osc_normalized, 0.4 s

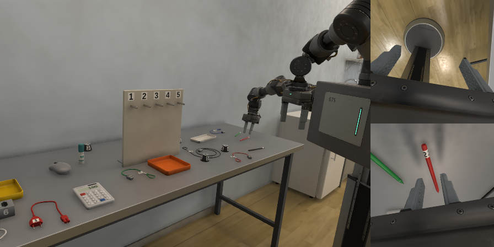R 98 -831 50, 26 22 -94, -63 77 0, 31. L 315 -38 305, 0 0 -100, 0 -100 0, 110. Base. Camera 930 842 503, -22 -95 -23, -98 21 7

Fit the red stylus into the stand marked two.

[0.022, 0.017, -0.184, 0.000, 0.000, 0.000, 0.44, 0.000, 0.000, 0.000, 0.000, 0.000, 0.000, -1.00, 0.000, 0.000, 0.000]
